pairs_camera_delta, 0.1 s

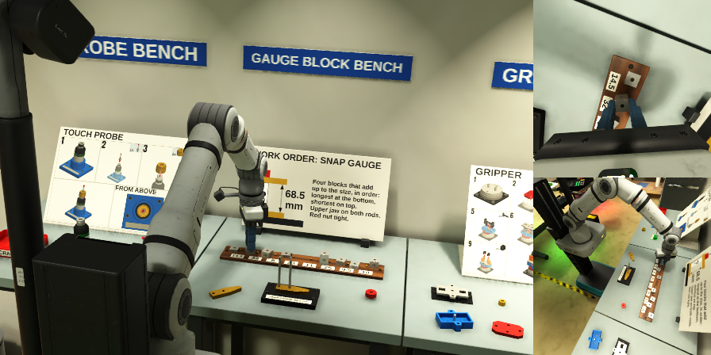R -45 182 1828, -3 94 34, -19 -34 92, 23. Camera 847, 3 -94 -35

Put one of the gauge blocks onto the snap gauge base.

position x=+0 y=-7 z=-2 rotation rx=+0.0 ry=+0.0 rz=-0.1 grip=-23
